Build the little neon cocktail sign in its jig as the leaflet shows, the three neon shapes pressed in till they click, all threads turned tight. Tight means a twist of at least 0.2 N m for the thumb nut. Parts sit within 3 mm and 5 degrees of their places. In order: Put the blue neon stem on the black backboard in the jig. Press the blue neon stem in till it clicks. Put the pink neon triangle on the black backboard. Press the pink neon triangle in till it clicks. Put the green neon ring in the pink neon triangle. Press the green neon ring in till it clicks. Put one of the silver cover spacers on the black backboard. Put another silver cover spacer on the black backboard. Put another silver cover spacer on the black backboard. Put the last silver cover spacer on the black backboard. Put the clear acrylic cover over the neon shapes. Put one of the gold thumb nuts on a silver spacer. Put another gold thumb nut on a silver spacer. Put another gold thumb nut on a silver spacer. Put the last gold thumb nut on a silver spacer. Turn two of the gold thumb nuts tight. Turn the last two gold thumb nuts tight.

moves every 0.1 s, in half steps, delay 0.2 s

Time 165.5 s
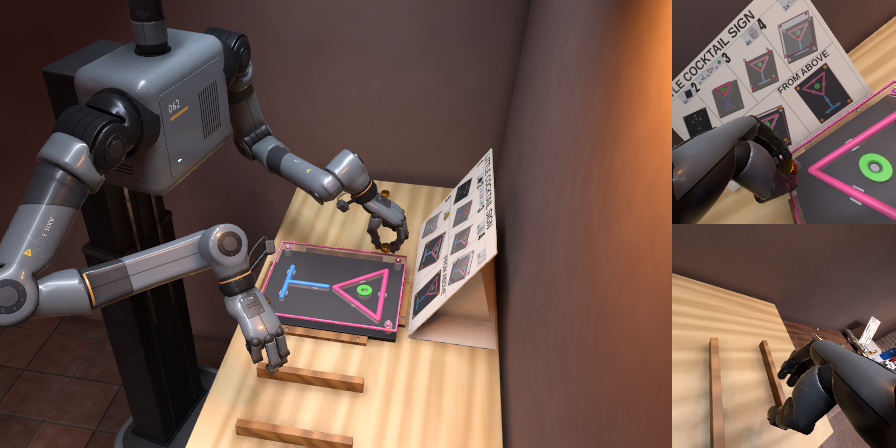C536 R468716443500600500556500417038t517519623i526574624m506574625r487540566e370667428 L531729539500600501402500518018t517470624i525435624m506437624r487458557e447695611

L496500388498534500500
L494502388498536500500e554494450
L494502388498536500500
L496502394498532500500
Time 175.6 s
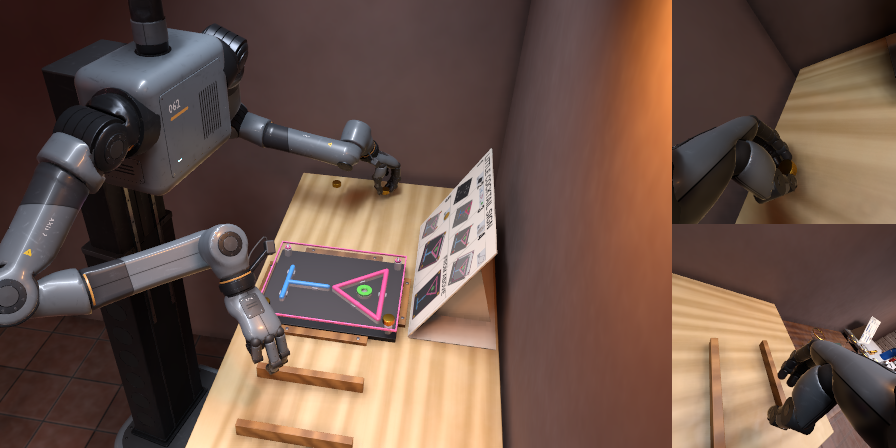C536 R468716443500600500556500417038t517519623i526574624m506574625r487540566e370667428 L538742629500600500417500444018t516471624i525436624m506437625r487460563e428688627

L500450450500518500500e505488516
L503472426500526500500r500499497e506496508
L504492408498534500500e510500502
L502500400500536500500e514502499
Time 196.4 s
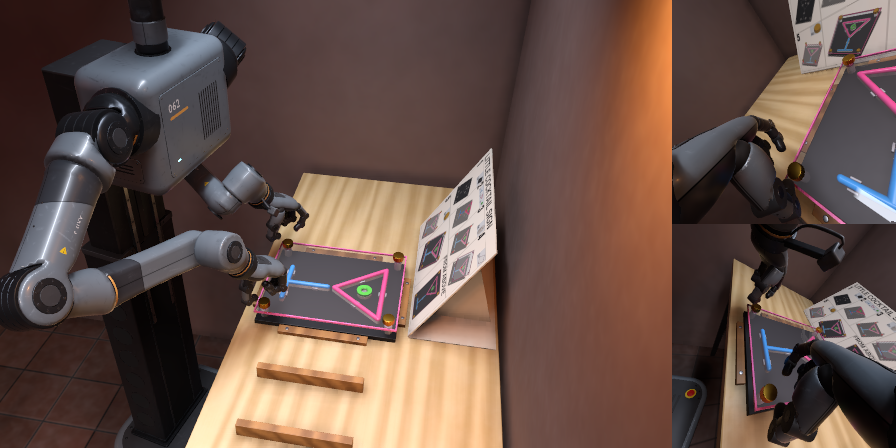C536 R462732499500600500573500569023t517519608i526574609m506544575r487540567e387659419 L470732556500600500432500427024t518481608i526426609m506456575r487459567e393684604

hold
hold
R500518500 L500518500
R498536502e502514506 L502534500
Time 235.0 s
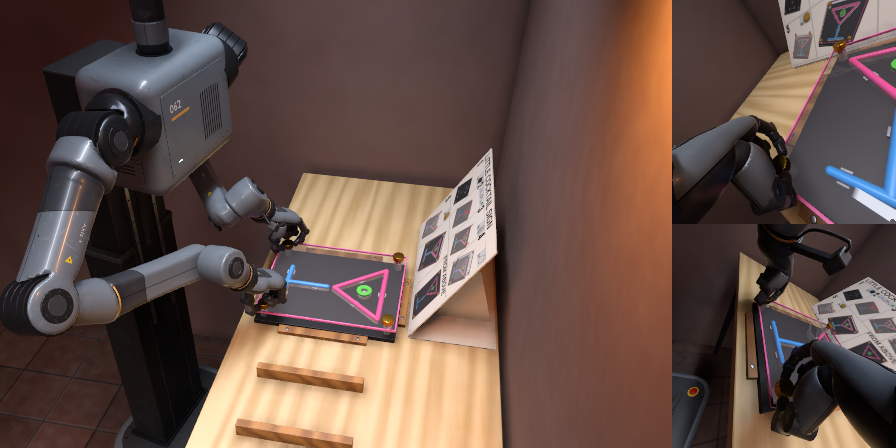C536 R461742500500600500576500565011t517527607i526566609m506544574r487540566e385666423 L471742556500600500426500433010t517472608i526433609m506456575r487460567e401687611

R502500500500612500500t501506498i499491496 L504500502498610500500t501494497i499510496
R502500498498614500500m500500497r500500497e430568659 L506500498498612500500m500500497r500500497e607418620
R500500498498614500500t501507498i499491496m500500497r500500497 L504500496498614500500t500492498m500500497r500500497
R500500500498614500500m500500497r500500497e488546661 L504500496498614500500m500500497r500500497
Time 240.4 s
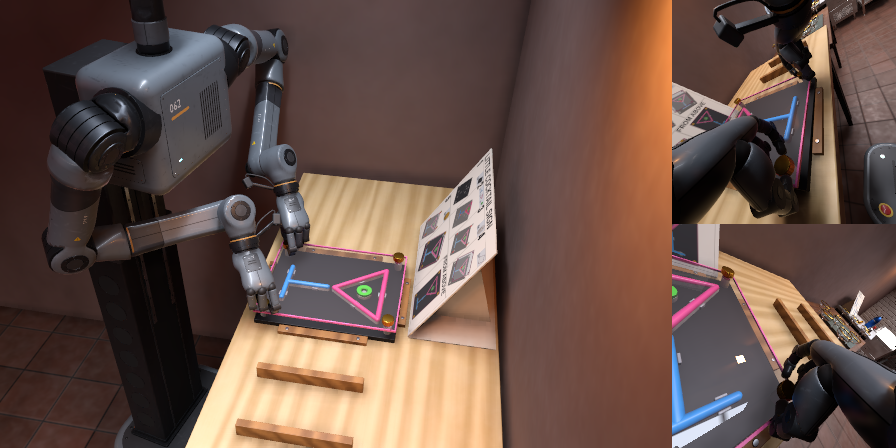C536 R460742501500600500545500411017t517523607i526570609m506544575r487540566e365694493 L472742556499600500452500588016t517477607i526432608m506456570r487459562e455649654

R500500498502444498500t500505500i499495500 L498500504502442498500t500495500i499504500
R502500500 L500500504500482498500m500500504
R504500504500512500500t500503500i500501500 L502500504500512500500i499504500
R500500504500530502500t501500500i500502500 L502500504500528500500t501499499i500502499
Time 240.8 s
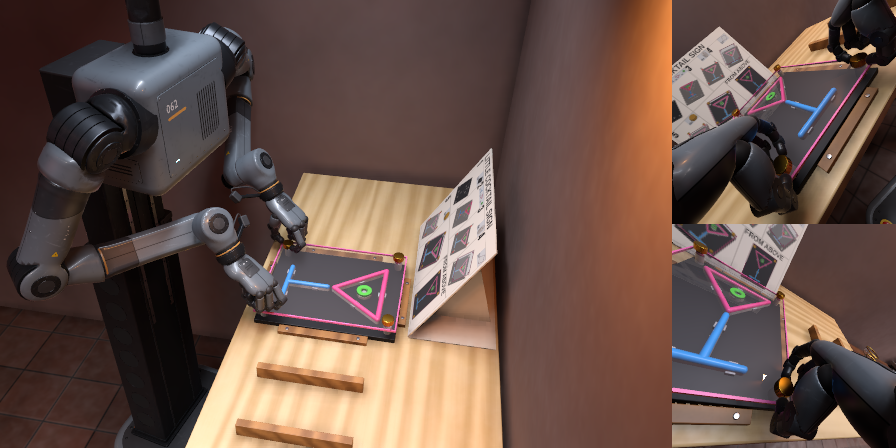C536 R459742500500600500583500444012t517527608i526567609m506544575r487540566e360691472 L471742556500600500415500553012t517474607i526434609m506456574r487460566e434661652

R500498504500538500500t501504498i499493497m500500499r500500499 L502500502500536500500t501492497i499509496m500500498r500500498
R500500500500538500500t502512495i499484493m500500497r500500497 L500502500500538500500t502484493i499515491m500500497r500500497
R500500500500538500500t502515493i499482491 L502500500500538500500t502481492i499519489
R498500500500538500500t502517492i498482490m500500497r500500497 L502500500500538500500m500500497r500500497
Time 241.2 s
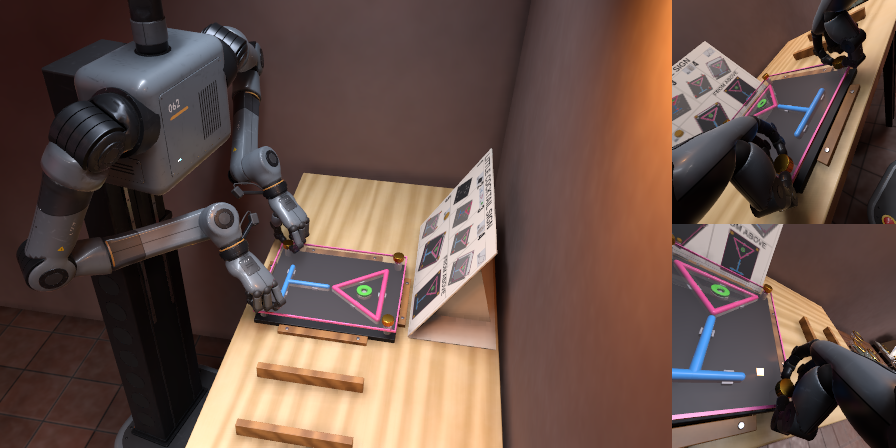C536 R459742501500600500569500427009t518529607i526566608m506544574r487540566e360692479 L472742556500600500428500570010t518472607i526435608m506456574r487459566e439658653

R498500502500536500500t503518492m500500497r500500497e518506543 L502500500500538500500t503480491i498520489m500500497r500500497
R498500502500536502500m500500497 L502500500500538500500m500500497
R498500500500538502500i499481489m500500497r500500497 L502500500500538500500m500500497r500500497
R498500500500536500500m500500497r500500497 L502500500500536500500
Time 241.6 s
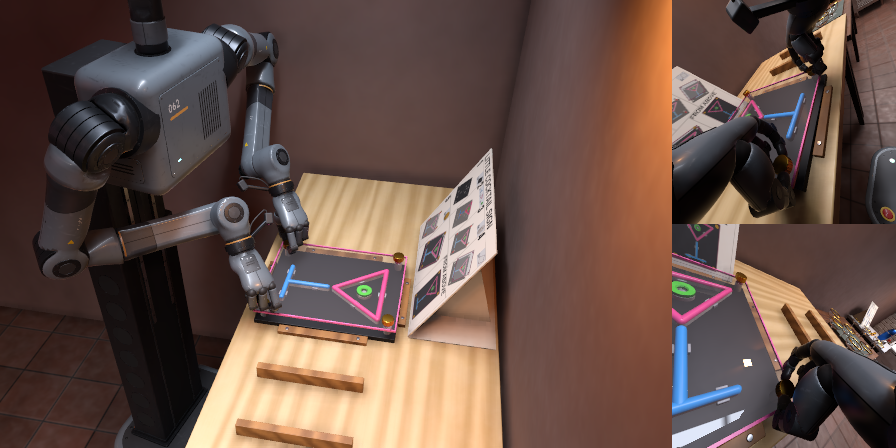C536 R459742501501600500546500411008t516530607i526565609m506544570r487540562e363693489 L472742556500600500450500587009t516471607i526436609m506456570r487459562e449652655

R498502500500522500500 L502500500500522502500m500500497r500499497
Rm500500497r500501498
L502500500500502500500m500500497r500499498
hold
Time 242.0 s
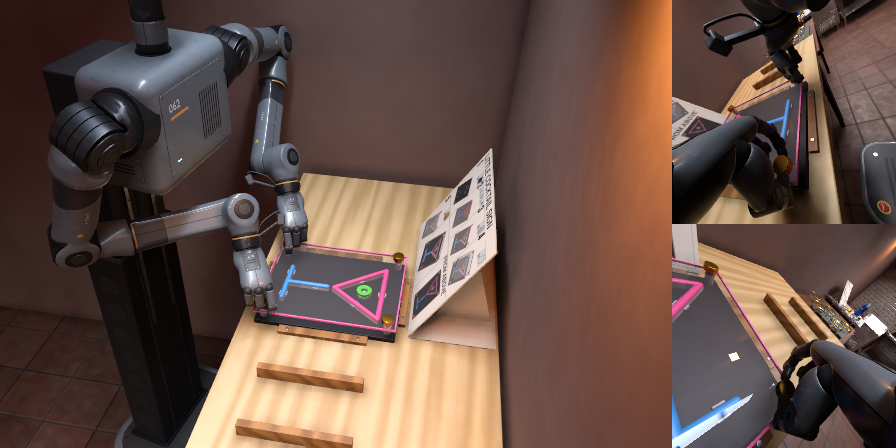C536 R459742501500600500527500404008t516530607i526565609m506544567r487540559e367694498 L472742556500600500469500595009t515471607i525436609m506456567r487459559e458647654

Rm500501498r500501499
Rt503513495i499485492 Lt504486494i499515492m500499499r500499499
Rt501505498i500495498m500499500 Lt502495498i500505498m500499500r500499500
Rt500499500i500501500m500499501r500499501 Lt500501500i500499500m500500501r500500501
Rt500498500 Lt500501500r500501501
Rt500498500i500502500 Lt499502500i500498500
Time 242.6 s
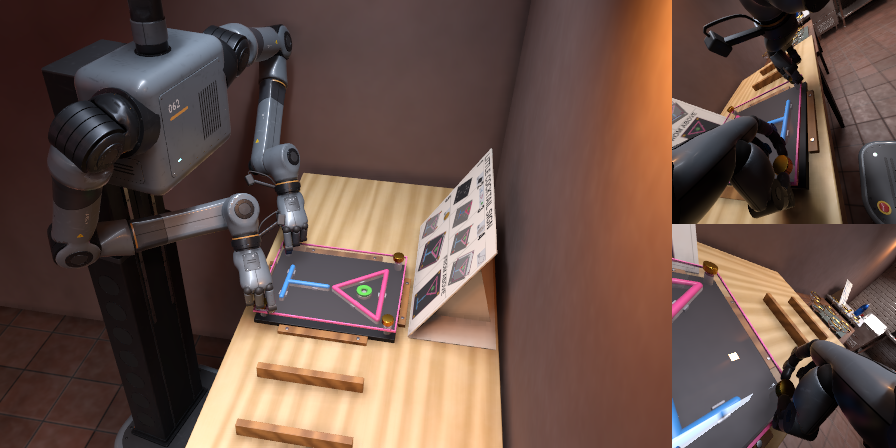C536 R459742501500600500527500404008t516529607i526565609m506544564r487542557e367694498 L472742556500600499469501595010t515472607i525436609m506455564r486457557e458647654

R500500500t500497501i500502500 Lt499503501i500498500
Rt500497501i500503500 Lt499504501i500496500
Rt500498500 Lt500504501
Rt500498500i500501500m500500504r500500503 Lt500503500i500498500
Rt501498500m500500506r500499505 Lt501502499
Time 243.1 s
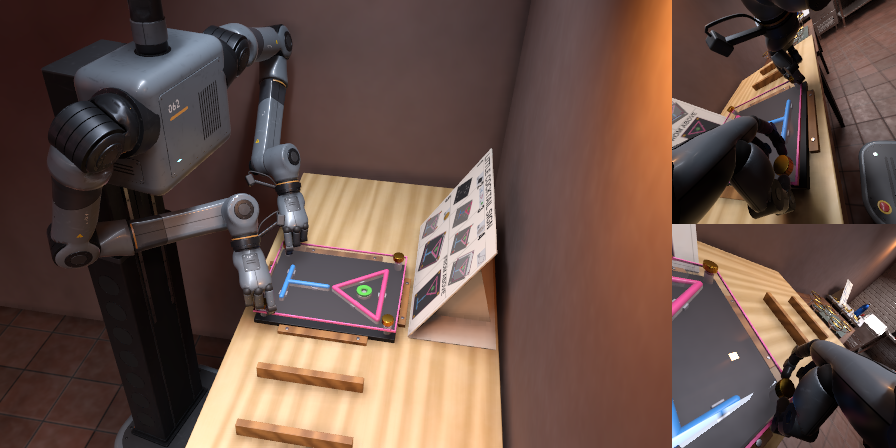C536 R459742501500600500527500404013t516526608i526568609m506544565r487541558e367694498 L472742556500600500469500595014t514475608i526433609m506456565r487458558e458647654

R500500500500492500500m500499507r500499506 L500502500500492500500e498502500
R500500498500454500500m500500506r500500505 L498502500500454500500t501500500e454530502
R502500496500412500500r500500504 L498500500502412500500t500498500
R498500496500392498500e464484355 L496500500502392500500
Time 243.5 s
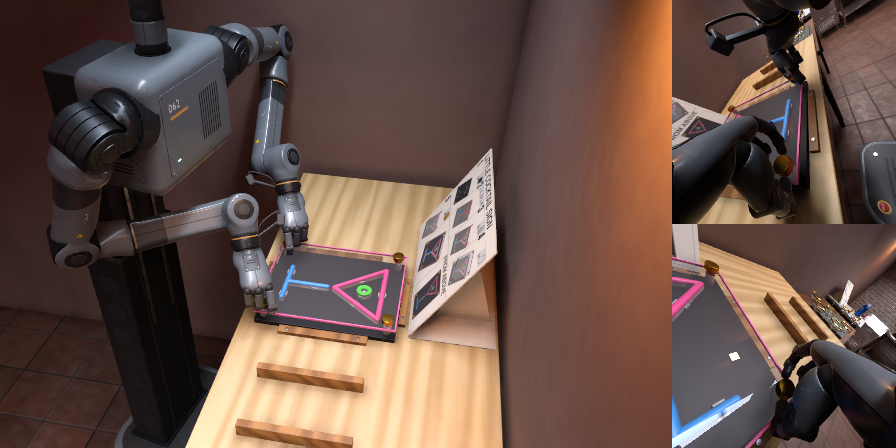C536 R459742502500600500529500404016t517524608i526570609m506543570r487540563e366694497 L472742556500600500467500594018t515478607i526431609m506456565r487458558e458647654

R496498496500388498500m500500501r500500501 L494500500502388498500
R500500496500388500500m500500501e498456340 L496500502502386498500i500499500e366596439
R504500498502388500500 L498500502502386500500
R504500498502386500500 L500500500502388500500t501500500m500501504r500501503
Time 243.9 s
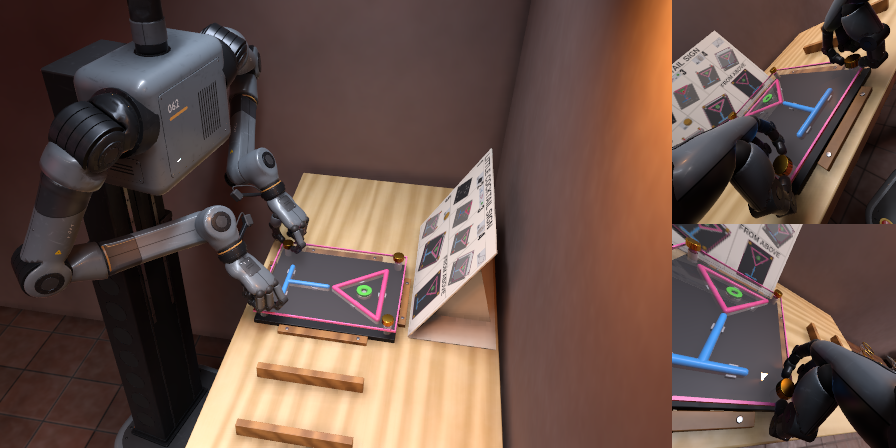C536 R459743501500600499585500448017t517523608i526570609m506544574r487540566e360690470 L471742556499600499413500550016t515476607i526431609m506456565r487458558e433662651

R502498500502388500500t500503500i500497500e576424345 L498500500502388500500t502498500i500503500m500501510r500501509e401580374
R500498498502392500500t500505500i499495500 L494500498502392500500t502496500i499505500
R500500498502398500500 L496500496504398500500
R502500498504432500500i499496500 L498500498504432502500t501497500i500502500
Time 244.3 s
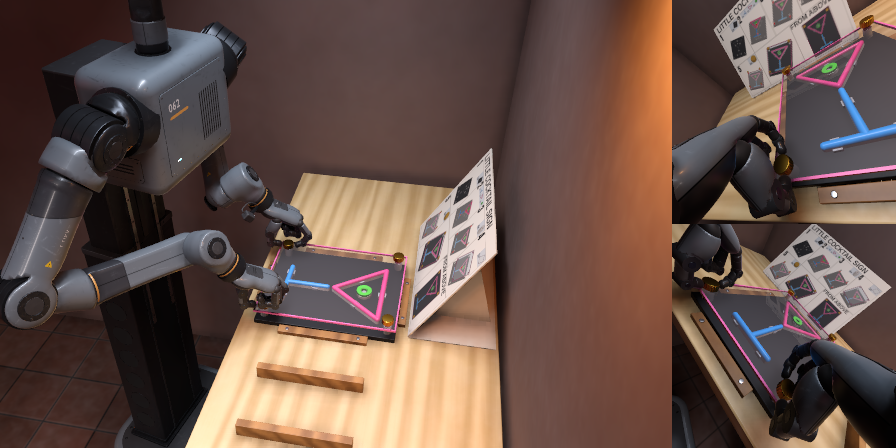C536 R460743501500600499596500528016t517524608i526569609m506544575r487540566e369678438 L471742557500600499405499469015t516476607i526431609m506457569r487460561e409680630

Ri500501500 Li500499500
R498498502502528502500t500497499i500499499 L498500504500526500500t500500501e518492539
R498498502500572502500t501501499i500495498m500500499r500500499 L498500504500572498500t501500500i500503499m500500499r500500499
R496498502500600500500t501505498i499492497m500500497r500500497e392580608 L500500504498600498500t501497498i500507497m500500497r500500497
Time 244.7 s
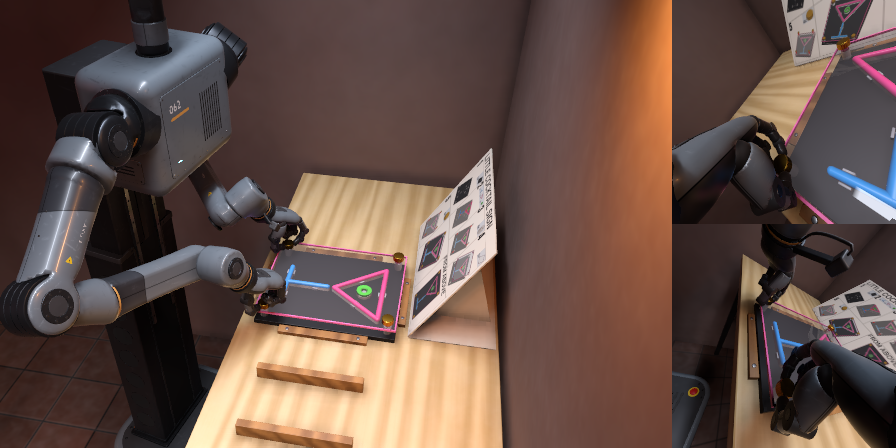C536 R460743500500600500571500570010t517528608i526566609m506544575r487540566e385666422 L471742556499600500431500428010t517472607i526434609m506457575r487459567e400687611

R500500500498610500500t501507498i499491496 L504500502498610500500t501494497i499509496
R500500498498614500500m500500497r500500497 L506500498498612502500m500500497r500500497e601422624
R500500498498614500500t500506498i499491496m500500497r500500497 L504500498498612500500t500493498i499508498m500500497r500500497
R500500498500614500500m500500497r500500497e476550663 L504498498498614500500m500500497r500500497
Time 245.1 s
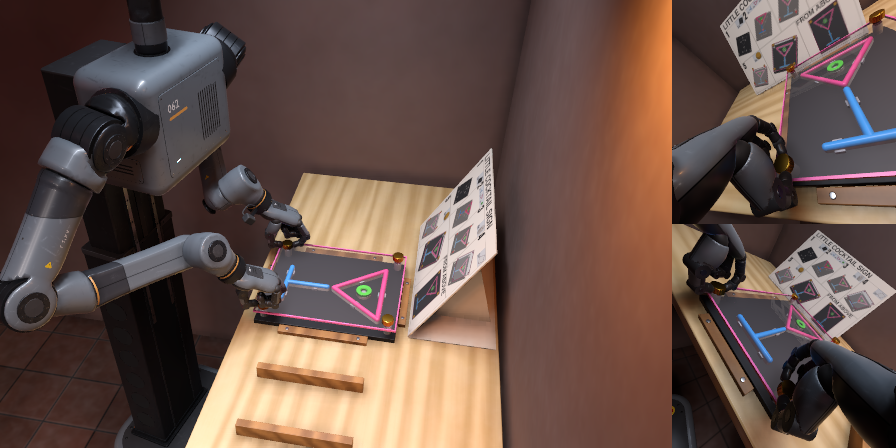C536 R460742501500600501599500513009t518529607i526564609m506544572r487540564e366680442 L471742557500600500401500484010t518472607i526436608m506456573r487459564e412678634

R498500500500614500500t501506498m500500497r500500497 L504498498498614500500t500492498m500500497r500500497
R498500500498614502500m500500497r500500497e528530645 L504500496498614502500t500492497m500500497r500500497e642406537
R498500502498612502500m500500497e555524616 L502500496500612502500t500493497m500500497
R498500502500584500500t501503499i500496498m500500499r500500499 L504500500500582502500t500496499i500503499m500500499r500500499
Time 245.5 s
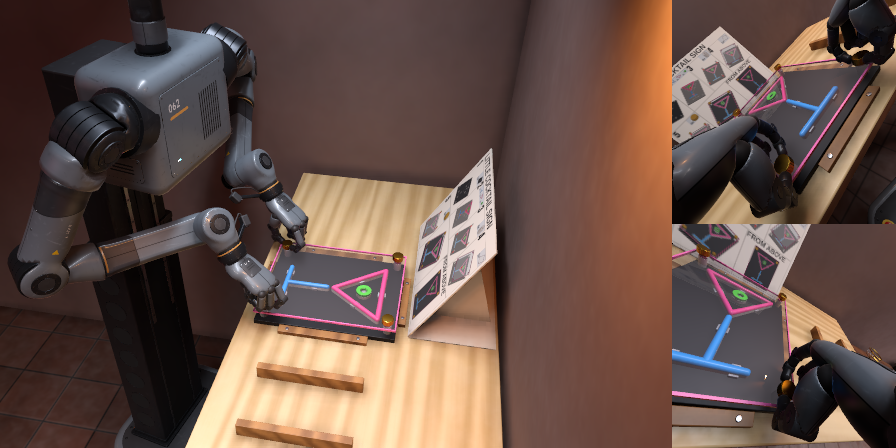C536 R459742501500600501569500428008t517529607i526564609m506544569r487540560e362693484 L472742556501600500428500570009t518472607i525436609m506456569r487459560e446655654

R496500500500540500500t500499500i500500499m500500502r500500502 L504500502498538500500t499500500i500501500m500500502r500500502
R494498498i500502500 L500500500498512500500t499501500i500499500
Rt500498500i500503500 Lt499502500i500498500
Rt500497501i500503500 Lt500503500i500498500
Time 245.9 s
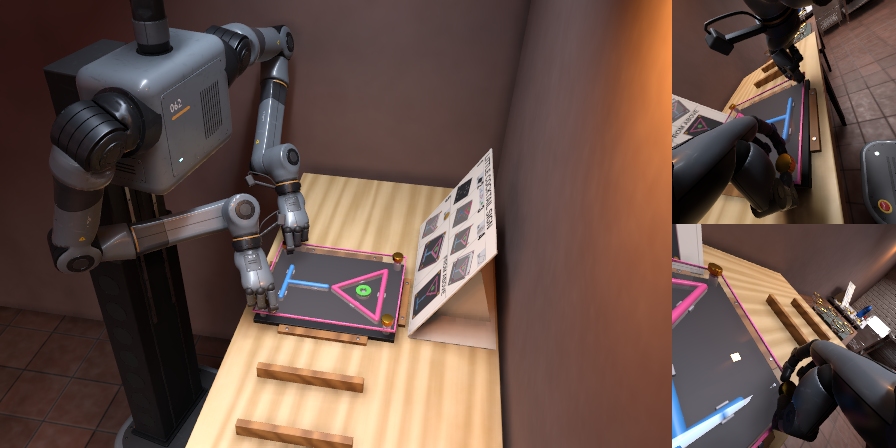C536 R460743502500600500528500404008t517529607i525564609m506544567r487540559e368694495 L472742556500600500468500595010t518473608i526436609m506456567r487459559e458646654

Rt499496501i500503500 Lt500504501i500497500
Rt500497500i500503500 L502500500t500503500i500497500
Rm500500502r500500502 Lt500503500i500497500
Rt501499500m500500504r500500504
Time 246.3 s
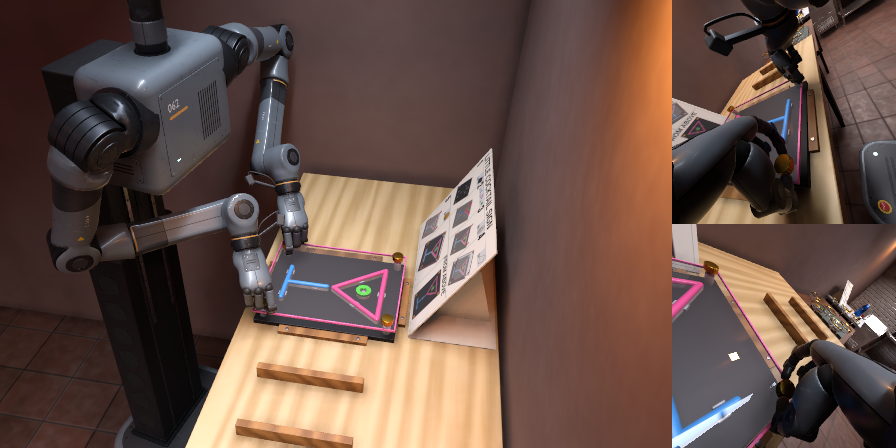C536 R459742501500600500528500404013t517526608i526568609m506544569r487540561e368694495 L472742556500600500469500595014t518476608i526434609m506456569r487459561e459646654

Rm500500504r500500504 Lt500501500
Rm500500504r500500504 Lt500499500
R500500500500476500500e491502466 L498500498500476500500t500498500
R498500498500438500500 L496500498500438500500
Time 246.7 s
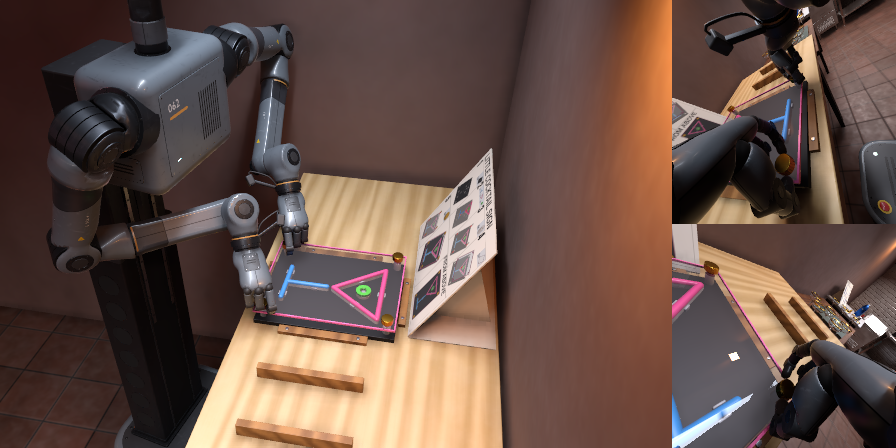C536 R459742501500600500528500404016t517524608i526570609m506544573r487540565e368694495 L472742556500600500469500595018t518478608i526431609m506456569r487459561e459646654

R494500496500414500500 L494500500502414500500i500501500e394564500
R492500496500408500500 L494500502502406500500
R496500496500430498500 L496500502502428498500
R502500498502468500500 L500500502502466498500i500499500m500500503r500500502
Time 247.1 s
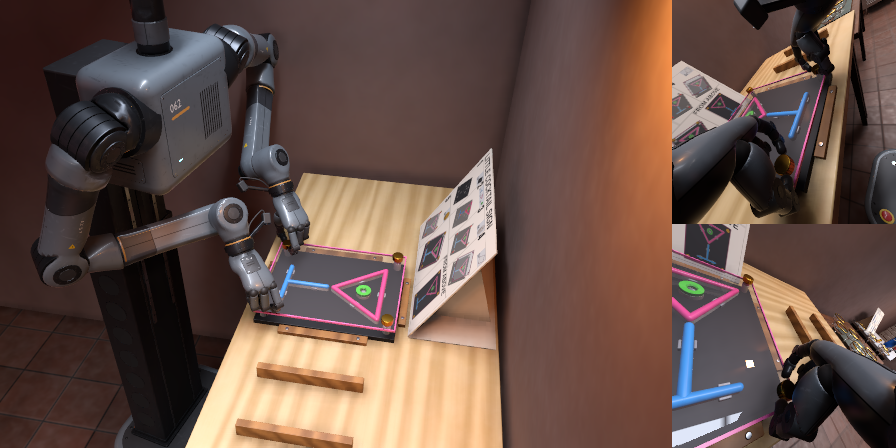C536 R459742501500600500561500421017t517523608i526570609m506544575r487540566e363693481 L472742556499600500437500577016t518477608i526431609m506456569r487459561e446654654

R504500502502492500500 Lm500500504r500500504
Rt500501500i500499500 L504502504500498500500t499500500i500500501m500500505r500500505
Rt500505500i500495500 Lt499495500i499505500
R498500498
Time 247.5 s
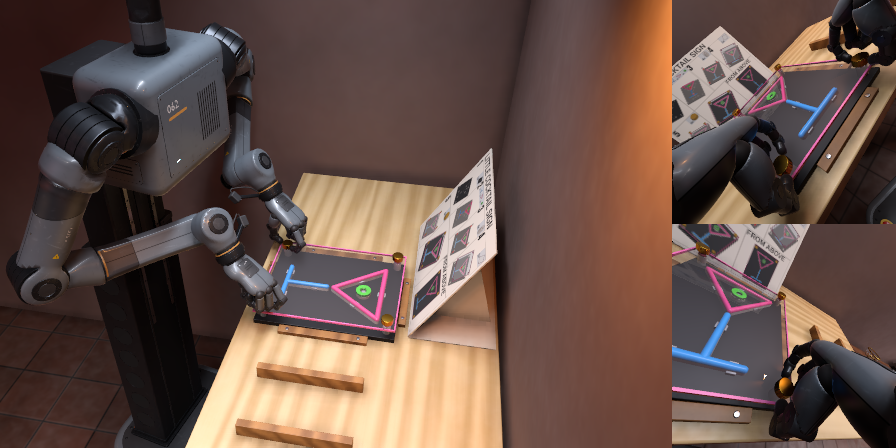C536 R459742501500600500583500444017t517523608i526570609m506544575r487540566e360690469 L471742557500600500415500553016t518476608i526431609m506456572r487459564e434661652

R498500496i500495500 L496500498i499505500
Ri500500499 Lt501502500i500501500
Rt500501500 Lt502493497i500508496m500500499r500500499
Rt500502498i499494497m500500499 Lt503485493i499515491m500500497r500500497
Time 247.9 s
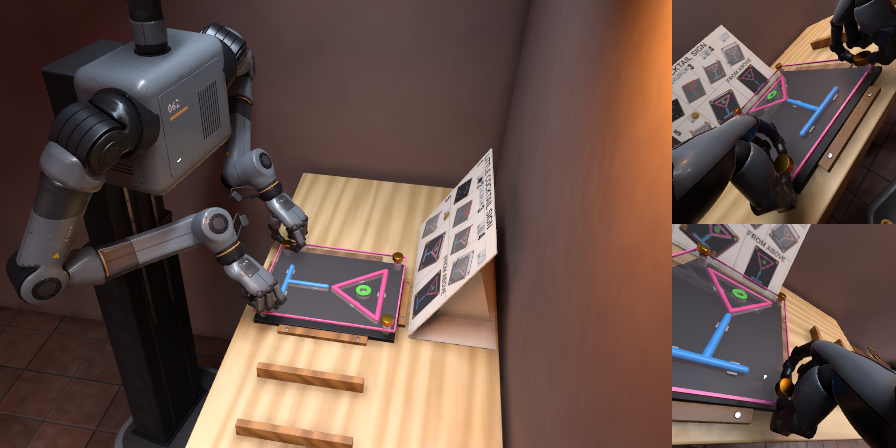C536 R459742501500600500583500444011t517528608i526566610m506544575r487540566e360690469 L471742557500600500415500553011t517473608i526435609m506456574r487459566e433661652

Rt501510495i499486494m500500497r500500498 Lt502483493i499516491
Rt502517492i498480490r500500497 Lt502487495i499514493m500500497r500500497
R498498500500510500500t502518492i498480489m500500497e504504508 L500498500500510500500t502485493i499516491m500500497r500500497
R498498500500524500500t503519491i498479488m500500497r500500497 L500500500500526500500t502483492i498518490m500500497
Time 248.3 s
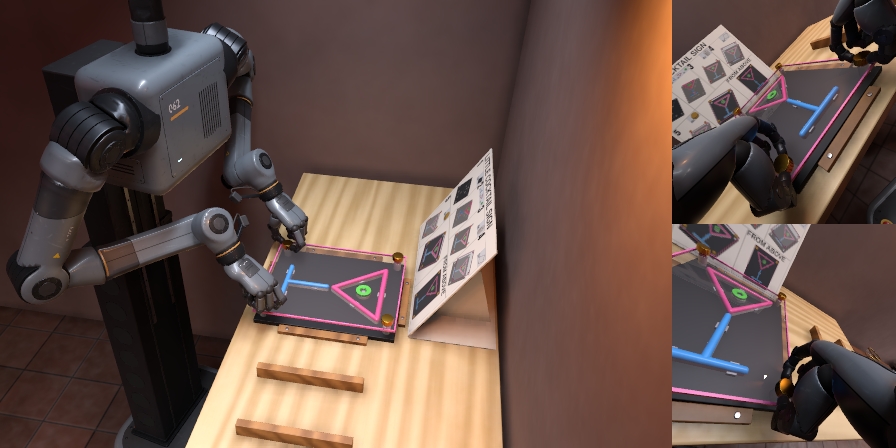C536 R459742501500600500583500444009t517529607i526565609m506544574r487540566e360690469 L471742557500600500415500553009t517472607i526436608m506456572r487459564e433662651

R498500500500534502500m500500497r500500497 L500500498500536500500t502482492i498519489m500500497r500500497
R496500500500538502500m500500497 L500498498500538500500t502479491i498521489m500500497
R496500500500538500500t505519491m500500497r500500497 L500500498500538500500m500500497r500499497
R496500500500538500500 L498500498500538500500i498521488m500500497
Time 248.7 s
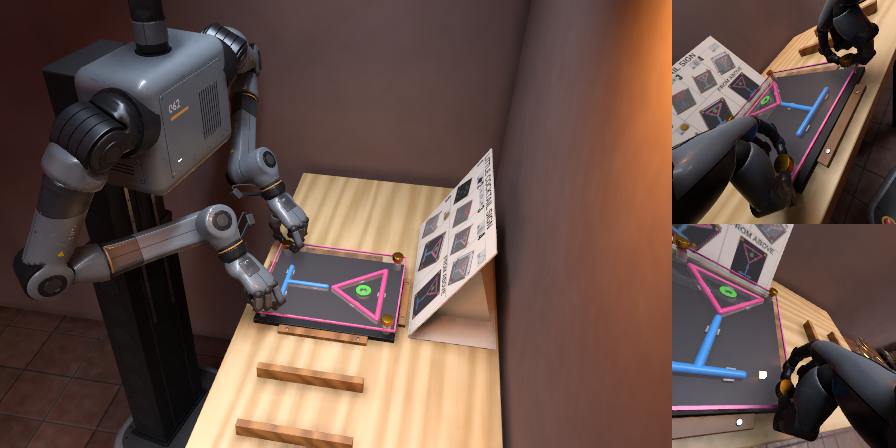C536 R459742501500600500571500430008t515529607i526565609m506544569r487540562e362692477 L472742557500600500426500568009t518472607i526436609m506456568r487459560e441657654

R496500500500540500500m500500497r500501497 L498500498500538502500e556470502
R496500500500540502500 L498500498500538502500t502480490i499519488m500499498r500499498
R496500502502538502500 L498500498500540500500
R496500502502538500500t506518491i498480488m500501498r500501499e520502541 L496500496500540500500t501482492i499517490
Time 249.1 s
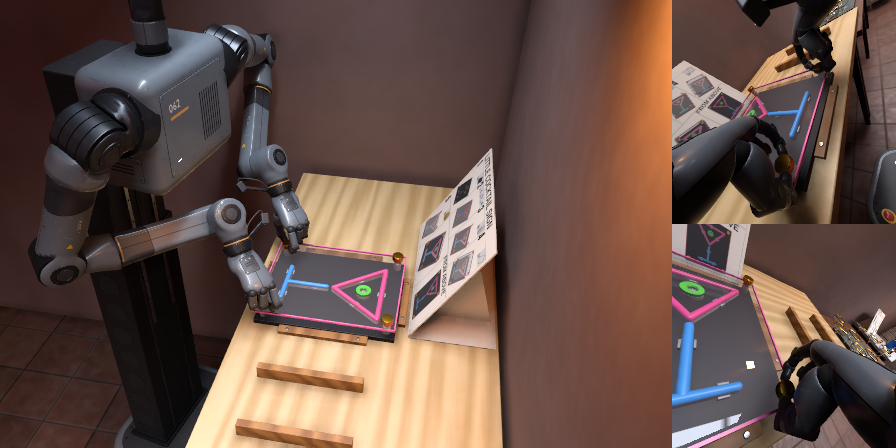C536 R459742501501600500552499415008t515529607i526565609m506544566r487540559e364694485 L472742556500600500445500583009t518472608i525436609m506456565r487458558e449652655

R496500502500528500500 L496500498500528500500
R496500500500514502500 Li499518490
R494500500t507517492r500501499 L496500498500504500500
hold
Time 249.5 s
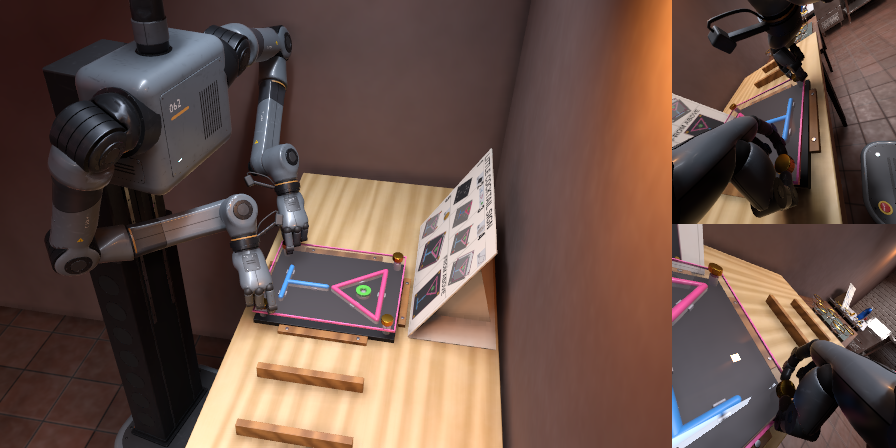C536 R459742501501600499529499404008t514530607i526565609m506545564r487542557e367694493 L472742556500600500467500595010t519472608i525437609m506455564r486457556e458647654

Rt507516493i499481489 Lt500482492i499517490
Rt503508497i499490496 Lt500491497i500509496
Rt499500500i500499500r500499501 Lt500501500i500501500
Rt499499500i500501500 Li500499500
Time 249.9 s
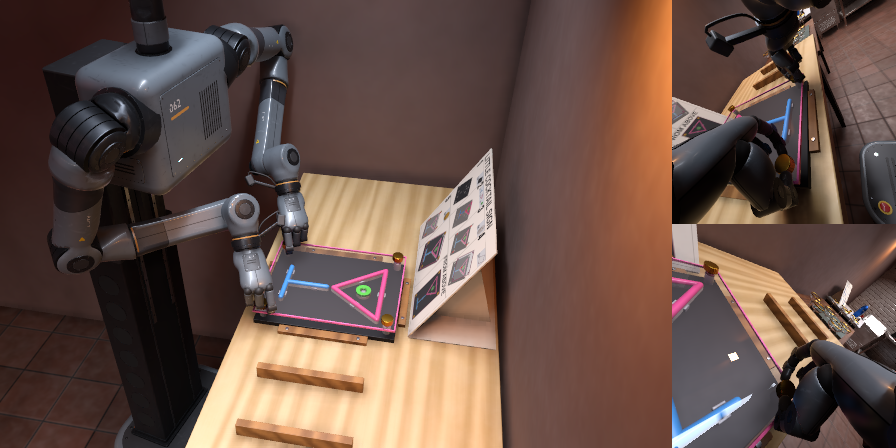C536 R459742501500600500528499404009t515529607i526565609m506545564r486543556e368694494 L472742556500600500468501595010t519472608i525437609m506455564r486457556e458647654

Rt499498500i500502500 Lt500502500i500498500
R496500500t499497501i500502500 Lt500502500i500497500
Rt500496500i500503500 L500500500t500504501i500497500
Ri500503499 Lt500504501i500496500
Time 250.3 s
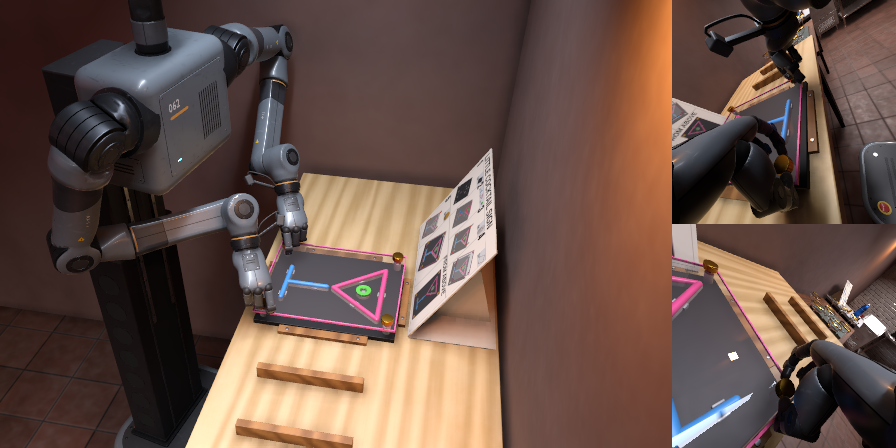C536 R458742501500600500527500404011t514528607i526567610m506545564r487542557e368694494 L472742556500600500469500595013t519474608i526435609m506455564r486457556e458647654

Rt500499499 Lt500504500
Rt501499500m500499502r500500502 Li500499500
Rt502499500m500500506r500499505
R500500498500476500500m500500506r500499505 L500500500500476500500t500499500
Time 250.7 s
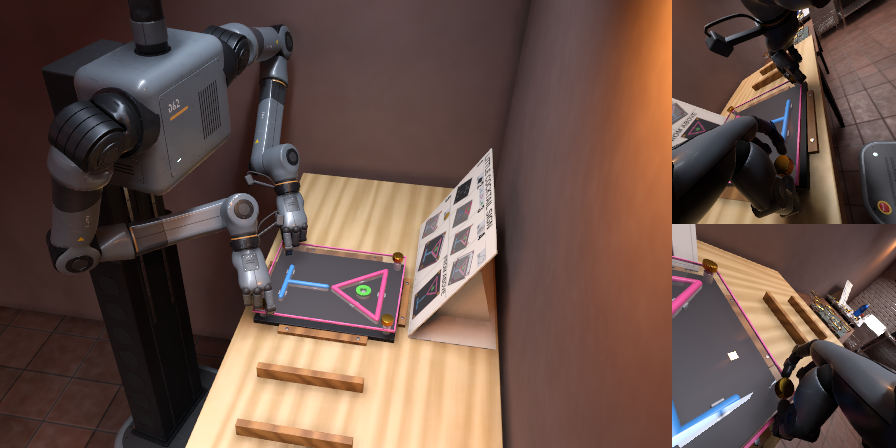C536 R458742501500600500527500404016t514525607i526570609m506545564r487542557e367694494 L472742556500600500469500595019t519478608i526431609m506455564r486457556e458646654

R500500496500438498500t502499500i500499500m500500506r500499506 L498500500502438500500t500498500e426544505
R498500496500414498500m500500505r500500505 L496500500502414500500
R496500494500408500500t501499500m500499505 L496500500500406500500t500498500
R500500496502430500500r500500502 L498500502500428498500t500499500
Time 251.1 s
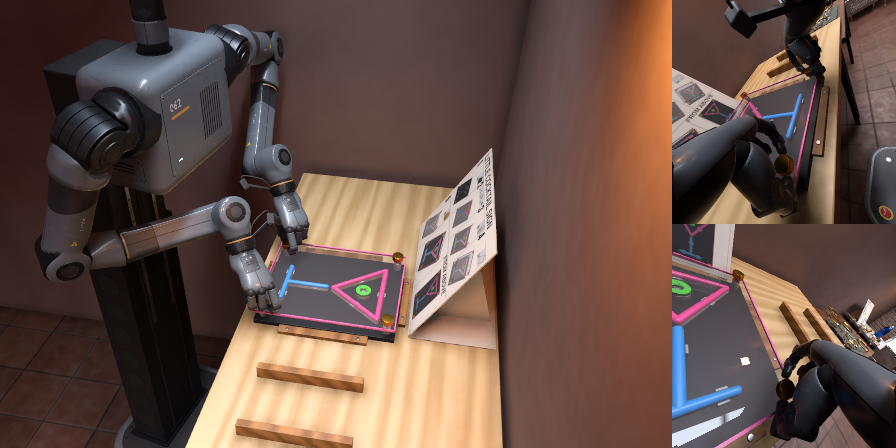C536 R459742501500600499561500421016t517524607i526570609m506544571r487540565e363693481 L471742556499600500437500577018t519478608i526431609m506455564r486457556e446654654

R502498498502466500500m500500502e496488448 L500500502502466498500i500499500m500500501r500500501
Lt499500500m500501505r500501505
Li500501500m500501509r500502508
Rt500505500i499495500 Lt499495500i500505500m500501510r500502509
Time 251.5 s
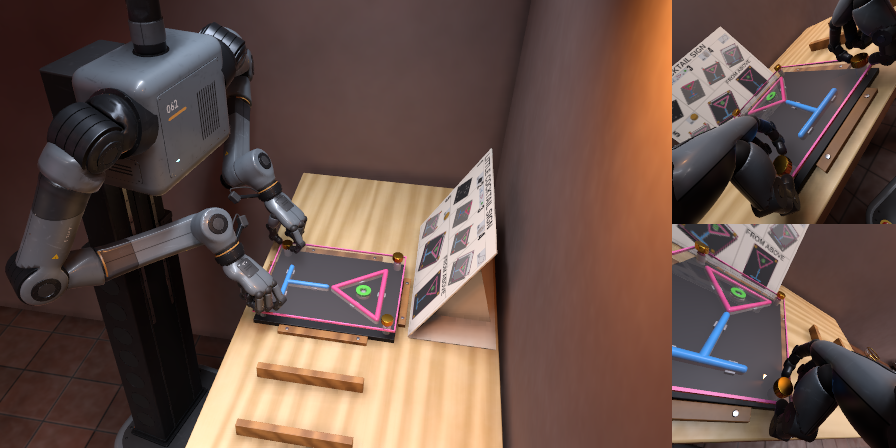C536 R458742500500600500583500444017t517523607i526569609m506544575r487540567e361690468 L471742556500600500415500553017t519476608i526431609m506456565r487458558e433662651

Lt499495500
Ri499495500 Li499505500
Ri500500499 L500500500t500502500
R500502500i500500499 Lt501494497i499508496m500500498r500500499
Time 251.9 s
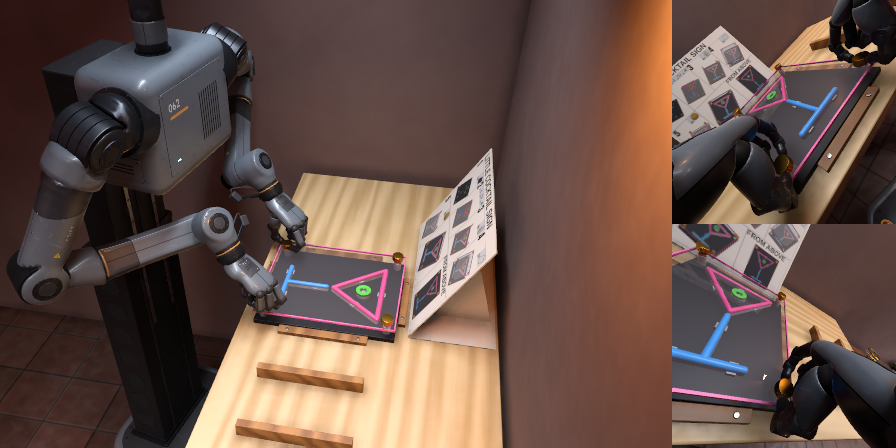C536 R459742500500600500583500444011t517527607i526566609m506544575r487540567e361690468 L471742556500600500415500553011t517473608i526435609m506457575r487460566e433662651

Rt501502499i500494498m500500499r500500499 Lt502485494i499514492m500500497r500500497
Rt502510496i499486494m500500497r500500497 Lt503479490i499518488
Rt502516493i498482491 Lt503481491m500500497r500500497
R498500502500510500500t502517493i498482490m500500497r500500497 L498500500500510500500t503479490i498520488m500500497r500500497
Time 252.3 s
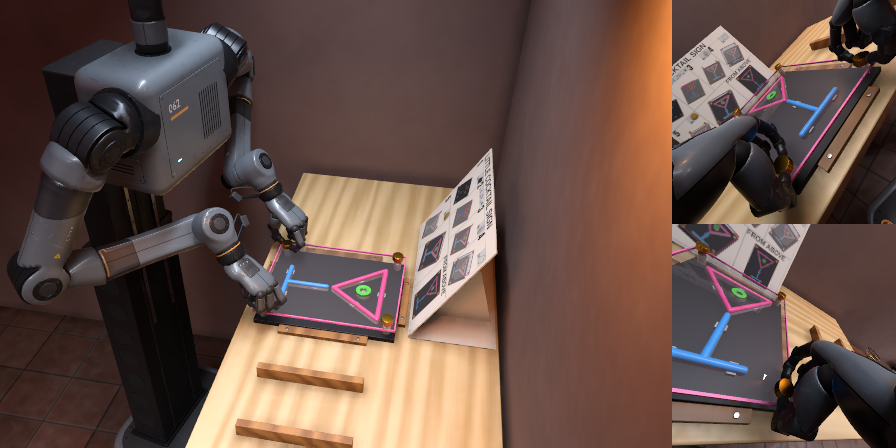C536 R459742500500600500583500444010t517528607i526565609m506544574r487540566e361690468 L471742556500600500415500553009t517472607i525436609m506457573r487460564e433662651

R498500502500524500500t503518492i499480489m500500497r500500497 L500500500500524500500m500500497r500500497
R498500502500534500500m500500497r500500497 L500500500500534502500m500500497r500500497
R496500502500538500500m500500497r500500497 L500500498500538502500t502480491i498520489m500500497r500500497
R496500500500538500500m500500497r500500497 L500500498500538500500
